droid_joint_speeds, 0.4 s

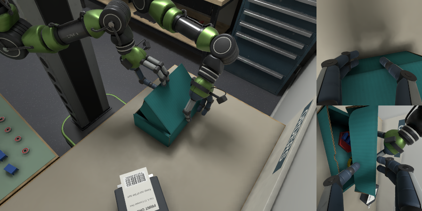R joints -36 -5 116 -6 -98 22, 494 8 976, 80 17 -58, 57 12 82, 39, tips 0 -31 146, 12 25 146, -12 25 146. L joints -7 27 63 47 -87 84, 627 51 878, 8 -14 -99, -18 -98 12, 48, tips 0 33 146, 12 -32 147, -12 -32 147. Torso joints 709. Base. Camera 787 -359 1447, -39 48 -78, 76 65 2

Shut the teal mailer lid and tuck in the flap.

[0.15, 0.22, -0.29, 0.29, -0.34, -0.05, 0.86, 0.000, 0.024, -0.007, 0.000, -0.012, -0.002, 0.000, -0.013, -0.003, 0.00, 0.00, 0.01, 0.00, 0.00, 0.00, 0.61, 0.000, 0.000, 0.000, 0.000, 0.000, 0.000, 0.000, 0.000, 0.000, 0.000, 0.000, 0.000, 0.000]
